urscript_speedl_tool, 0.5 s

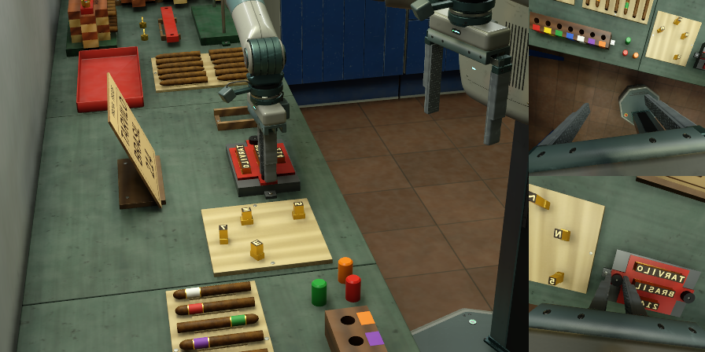R -17 877 1632, 0 100 0, -27 0 96, 27. L 294 595 1266, 0 100 0, -51 0 86, 128. Base. Camera 921, -1 48 88, 100 3 0

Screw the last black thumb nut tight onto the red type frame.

speedl(in_tool([0.000, 0.000, 0.000, -0.01, -0.01, 2.03]), a=5) # right
rq_move(255) # right
speedl(in_tool([0.000, 0.000, 0.000, 0.00, 0.00, 0.00]), a=5) # left
rq_move(0) # left
set_base([0.000, 0.000, 0.000])
